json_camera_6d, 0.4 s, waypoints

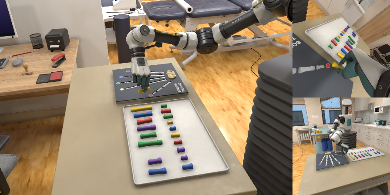R -10 -40 1209, -3 86 50, 25 49 -83, 1, tips 15 35 124, 16 56 125, 7 45 63, -10 42 56, -22 42 51. Base. Camera 1458, -6 -85 -52
{"arm": {"position": [-0.010, -0.040, 1.209], "rotation": [0.968, -0.102, 0.228, 0.248, 0.491, -0.835], "gripper": 0.001, "thumb": [0.015, 0.035, 0.124], "index": [0.016, 0.056, 0.125], "middle": [0.007, 0.045, 0.063], "ring": [-0.010, 0.042, 0.056], "little": [-0.022, 0.042, 0.051]}, "base": [0.000, 0.000, 0.000]}

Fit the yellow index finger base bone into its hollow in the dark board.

{"arm": {"position": [-0.017, -0.086, 1.297], "rotation": [0.963, -0.116, 0.244, 0.269, 0.492, -0.828], "gripper": 0.000, "thumb": [0.017, 0.046, 0.120], "index": [0.018, 0.045, 0.121], "middle": [0.007, 0.045, 0.063], "ring": [-0.010, 0.043, 0.055], "little": [-0.022, 0.042, 0.051]}, "base": [0.000, 0.000, 0.000]}
